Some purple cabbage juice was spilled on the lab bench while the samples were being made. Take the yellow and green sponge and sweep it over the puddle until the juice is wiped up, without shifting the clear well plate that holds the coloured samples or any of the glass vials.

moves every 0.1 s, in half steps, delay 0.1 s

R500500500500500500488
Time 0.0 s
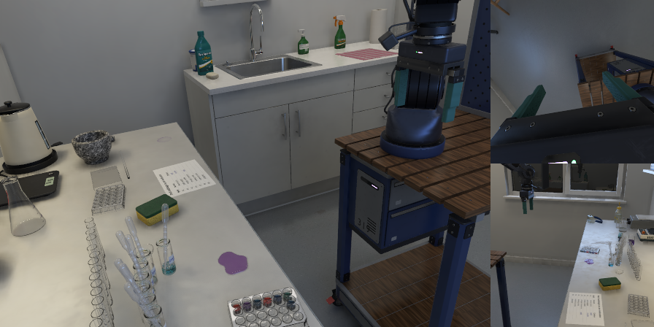C526 R581562422500600500463500593110e625446525

R486502504
R465508509499498501500
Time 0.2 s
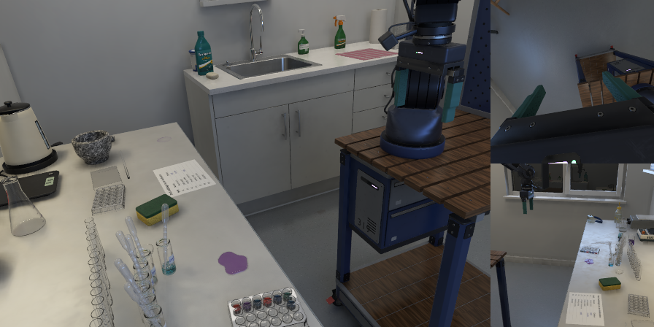C526 R581562422500600500463500593110e625446525

R433516518497496503500
R404526527497496503500
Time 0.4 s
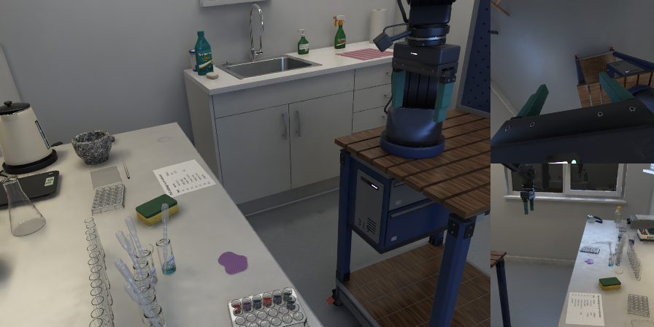C526 R578563423500600500463500593098e624446524

R382530534498494506500
R371534538496492507500
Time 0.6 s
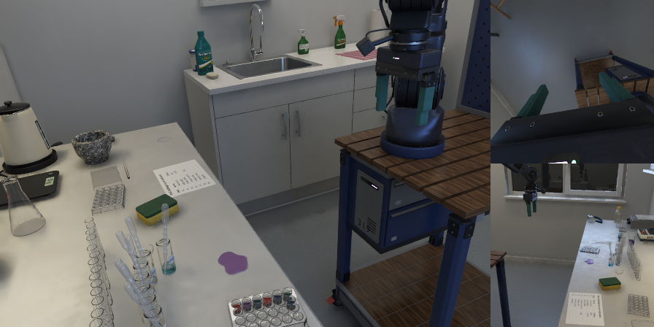C526 R569565425499600499461501592098e623446523

R368532538495490509500
R365534538495490509500
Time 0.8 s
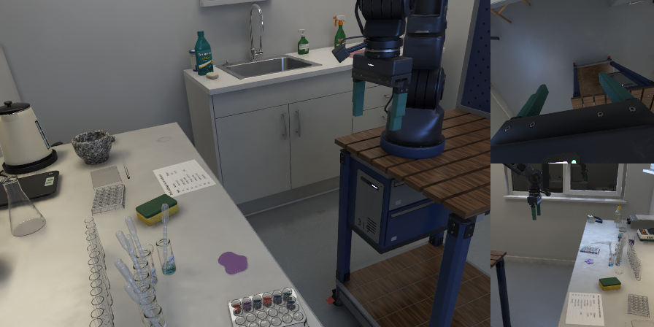C526 R558568428497600497459501591098e621447521

R365534538495490509500
R365534538494490510500
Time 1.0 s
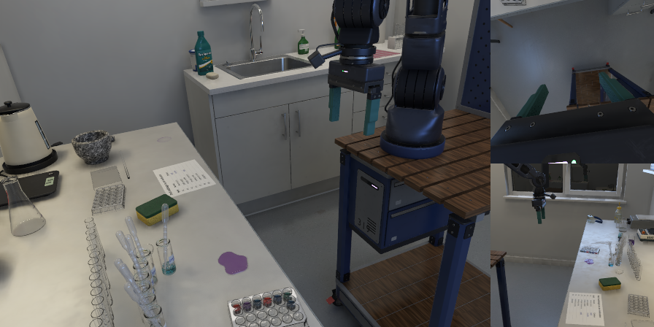C526 R546571432495600496456502590098e617447518

R366534537495488512500
R368534538495488512500
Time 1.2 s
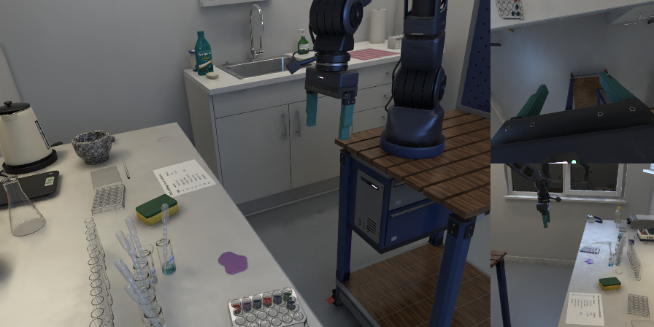C526 R534574435492599494453502588098e613448515

R368534538495488512500
R366532537494488510500
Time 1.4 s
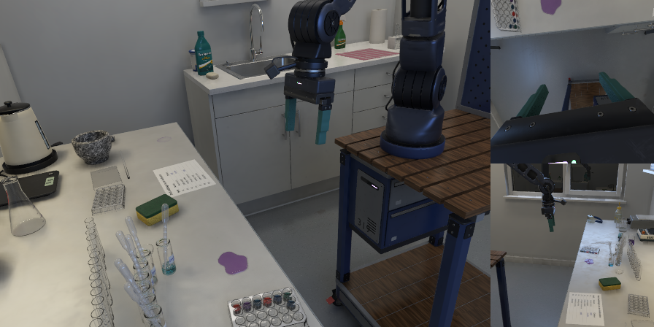C526 R523577438489599492450502586098e609449512

R366532537494488510500
R366532537492488512500
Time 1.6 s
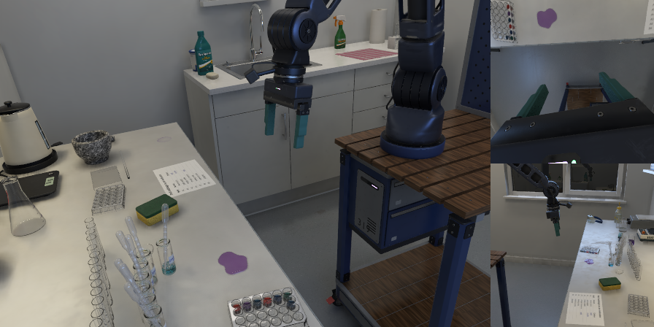C526 R511580441487599489446502584098e603451509

R368534538492488512500
R368534538494488510500
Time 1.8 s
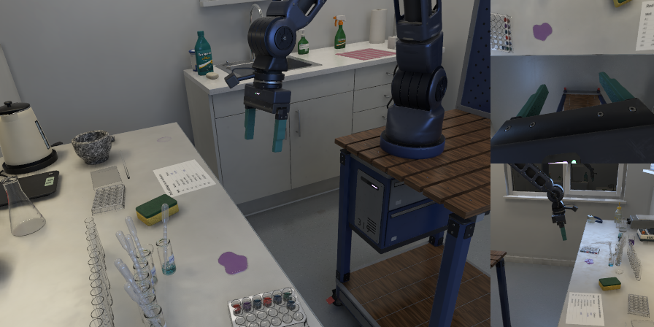C526 R499583444484598487443502582098e597453507

R366534537494488510500
R366532537494488510500
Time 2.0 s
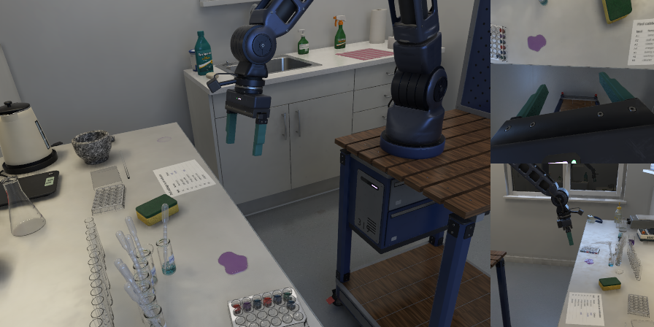C526 R488586447482597484440502580098e590455505

R366532537494490510500
R368534538495490509500
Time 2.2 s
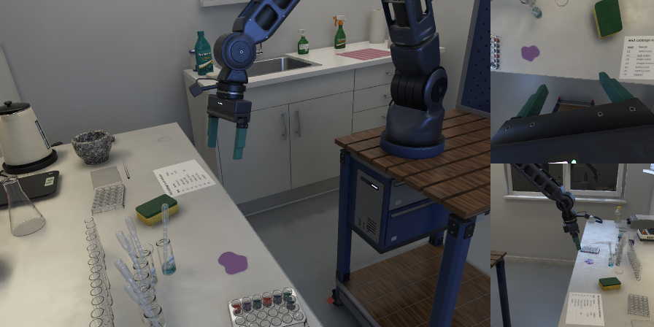C526 R476589450480596482437502578098e582458505

R369538536495492509500e403548497
R369544534496492507500e402552499
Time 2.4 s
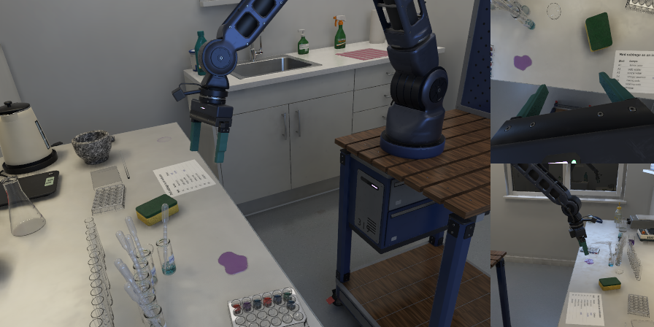C526 R465592454478595480435501576098e573461505

R374552528496494507500
R381564523
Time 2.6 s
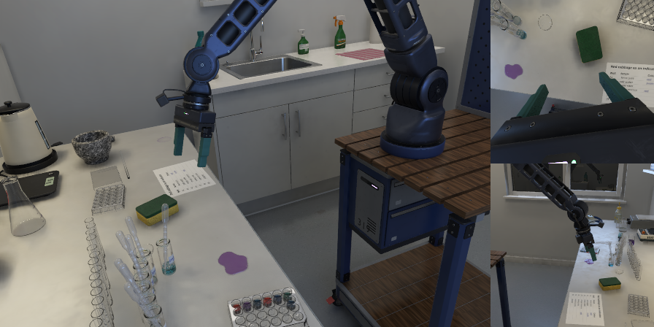C526 R453595456477595478433501574098e565466505

R403566513499498504500
R429564504
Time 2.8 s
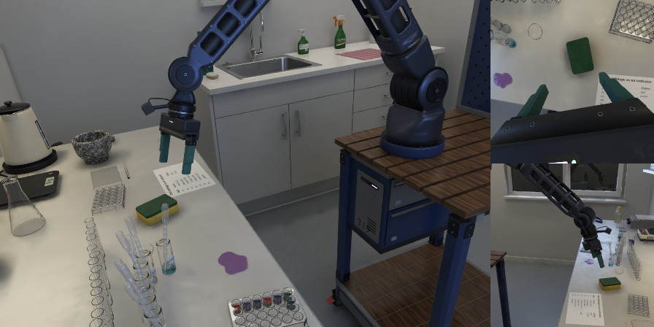C526 R443601458476594477432500574098e556471505

R460548497
R479532497
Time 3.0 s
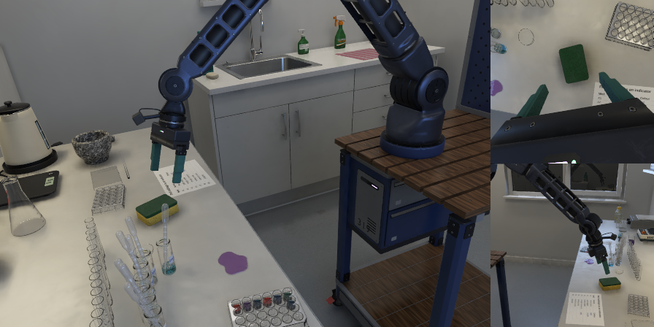C526 R437607458475594477432500573098e549477504

R493518496
hold
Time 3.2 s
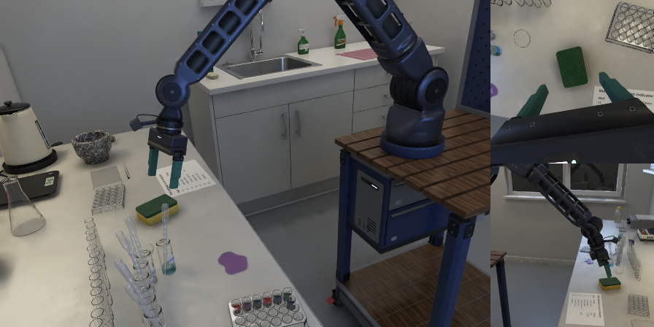C526 R435609458475594477432500573098e546479503

hold
hold
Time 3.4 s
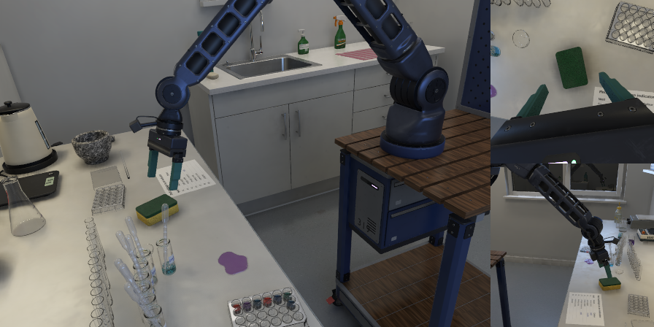C526 R435610458475594477432500573098e545480503

R493516496
R485534490
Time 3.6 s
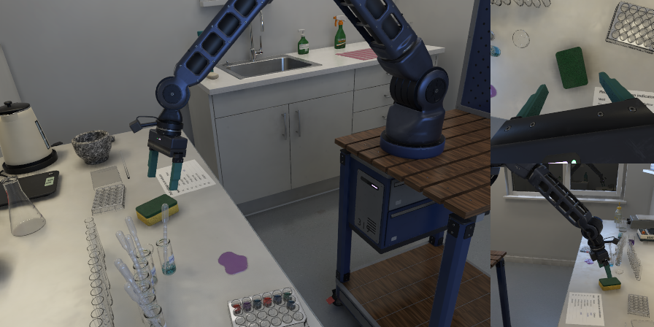C526 R435610458475594477432500573098e545480503

R478556483
R476564482
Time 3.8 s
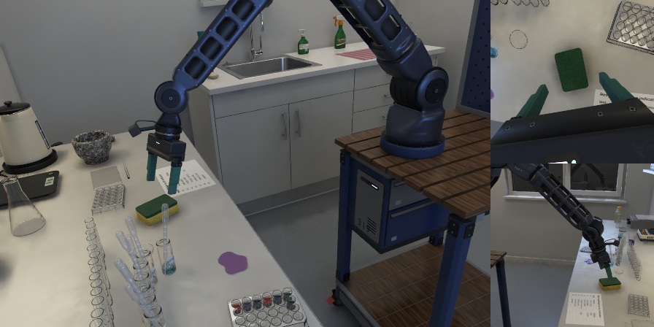C526 R434614457475594477432500573098e544481503

R478564483
R481554486
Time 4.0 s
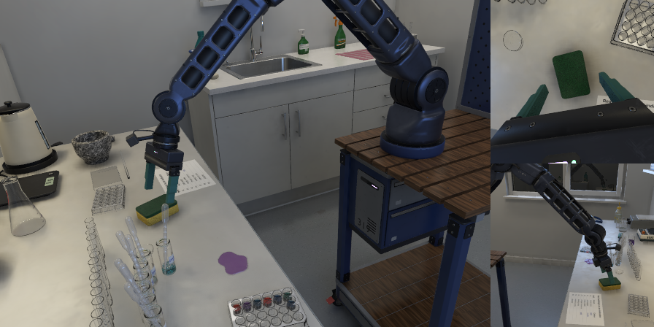C526 R432619455475594477432500573098e540485501

R487544488
R492536491
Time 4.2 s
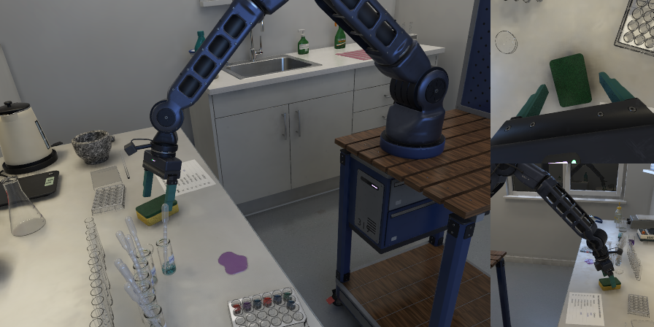C526 R430624454475594477432500573098e537489500

R495524493
hold
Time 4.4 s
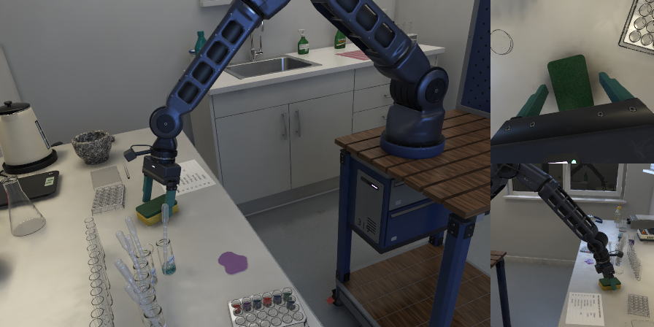C526 R429627453475594477432500573098e535491499

hold
R500500500500500500460
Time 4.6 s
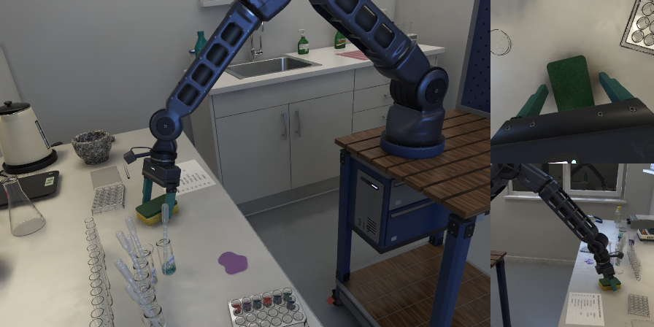C526 R429628453475594477432500573098e534492499

R500500500500500500460
R500500500500500500460
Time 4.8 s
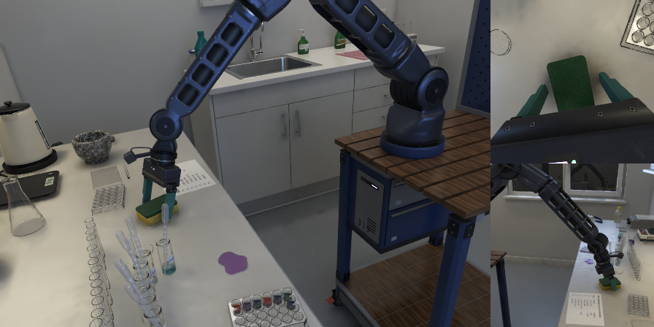C526 R429628453475594477432500573098e534492499

R500500500500500500460
R500500500500500500476
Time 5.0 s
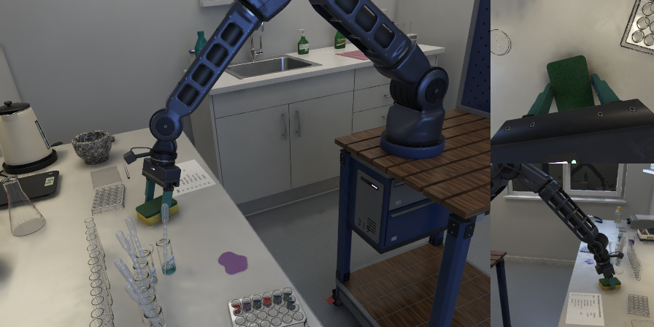C526 R429628453475594477432500573061e534492499

hold
hold
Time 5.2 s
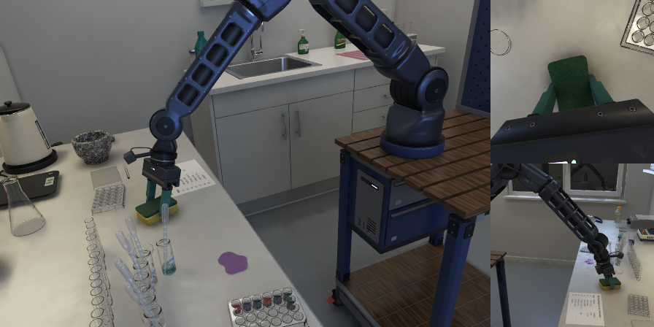C526 R429628453475594477432500573059e534492499

hold
R500500500
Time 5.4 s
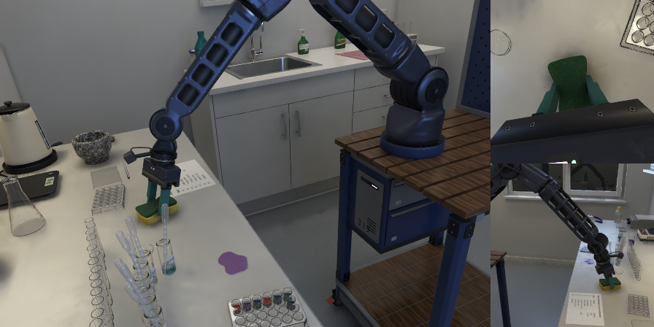C526 R429628453475594477432500573048e534492499

hold
hold
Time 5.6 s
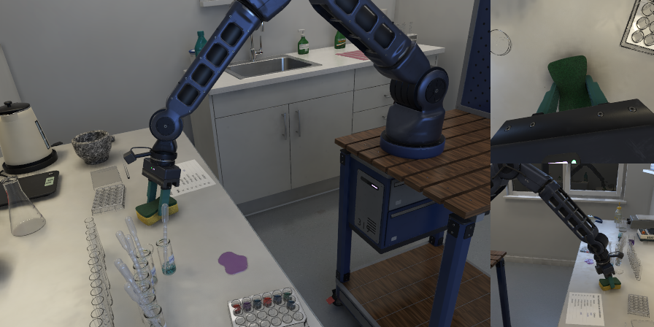C526 R429628453475594477432500573048e534492499

R508482494
R516464485
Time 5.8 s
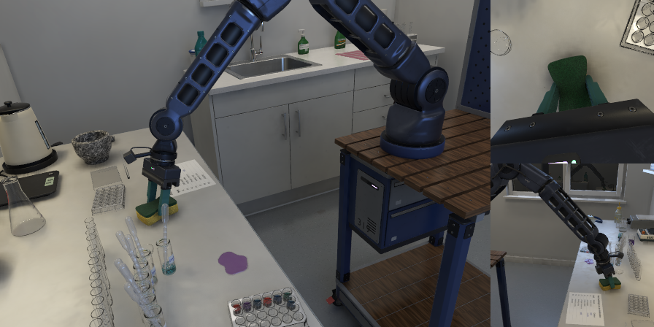C526 R429628453475594477432500573048e534492499

R536444468500502500500
R554440451500504500500
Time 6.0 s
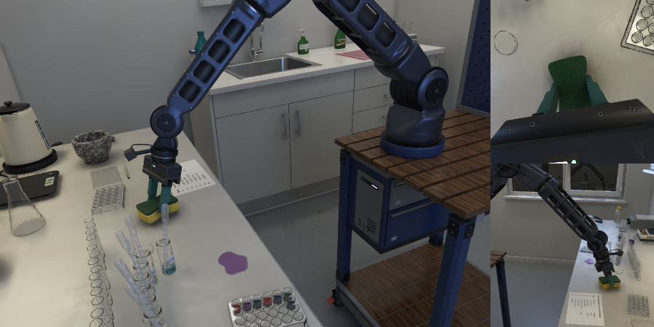C526 R431624452475594477432500573048e536490499

R573452436500508500500
R582472425500510500500
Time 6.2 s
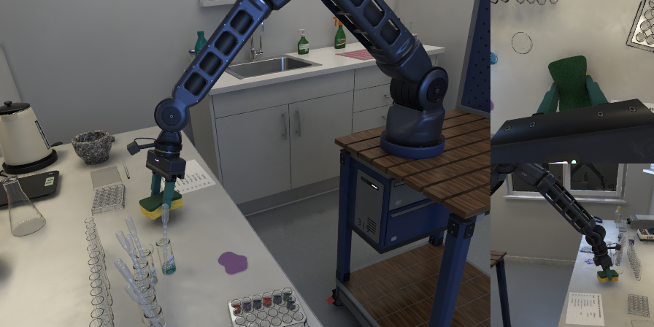C526 R436619447474594477433500574048e540487497

R589488421500512500500
R590496419500512500500
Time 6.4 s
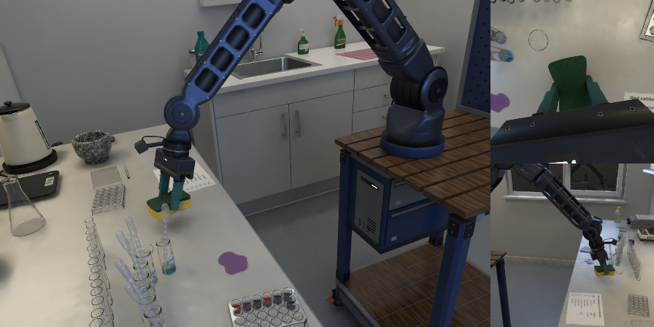C526 R443617440474594478436500577048e546483493

R591504421500512500500
R590510422500512500500
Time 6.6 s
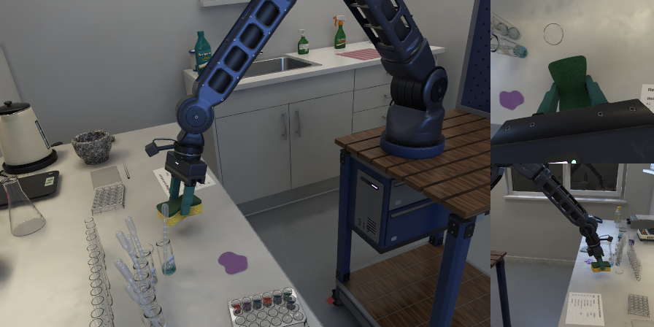C526 R451617434473594479439500579048e552481487

R589518421501512499500
R582524425501510499500e557502430
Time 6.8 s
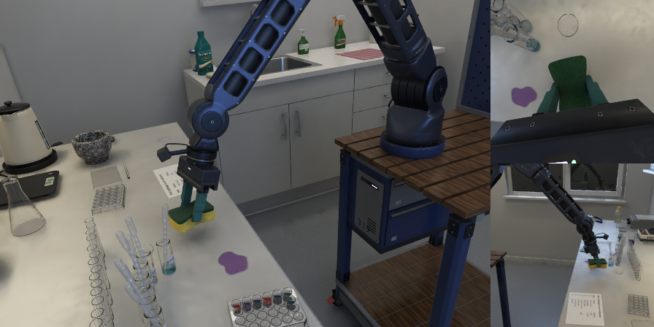C526 R459618427472594480442500581048e557479482

R571526437500508500500e546504439
R555524453500506500500e535506454
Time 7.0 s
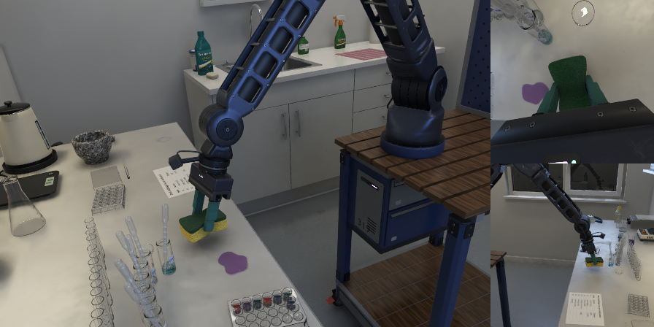C526 R466620420472594481444500583048e562479476

R535516469e522504472
R522510482
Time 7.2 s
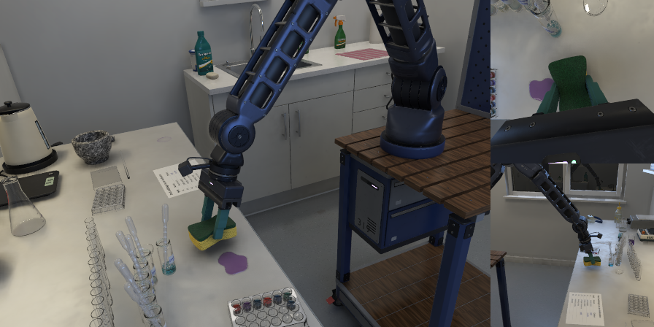C526 R471622416471594482446500584048e566480472

hold
hold
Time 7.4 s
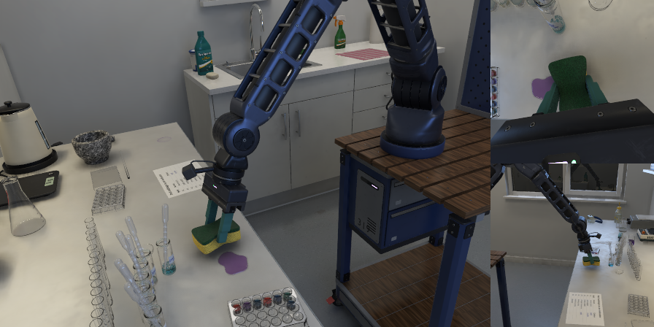C526 R472623415471594482446500584048e567480470

hold
hold
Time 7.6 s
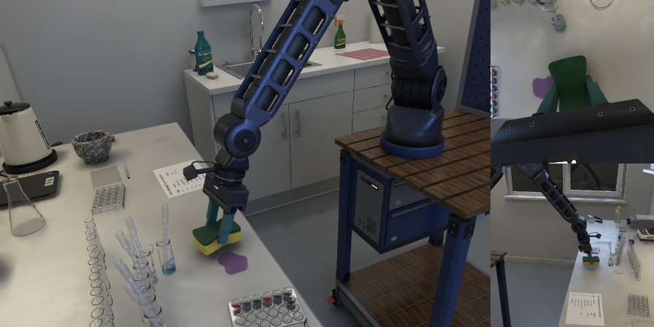C526 R472623415471594482446500584048e568480469

R502516494
R505530491
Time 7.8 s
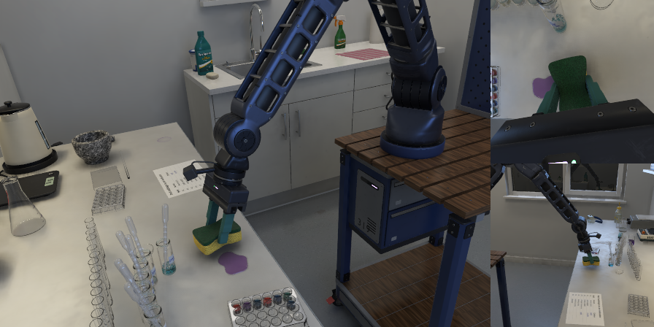C526 R472623415471594482446500584048e568480469

R508538488
R508530488
